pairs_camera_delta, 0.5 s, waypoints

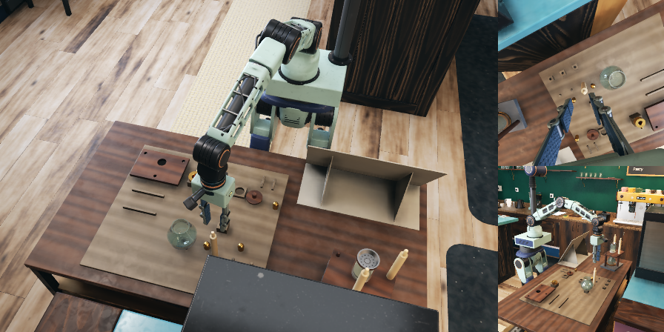R -94 152 1196, -3 65 76, -91 -34 25, 40. Base. Camera 2060, 1 -63 -78

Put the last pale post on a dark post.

position x=-12 y=+8 z=+19 rotation rx=+0.6 ry=+0.2 rz=+0.1
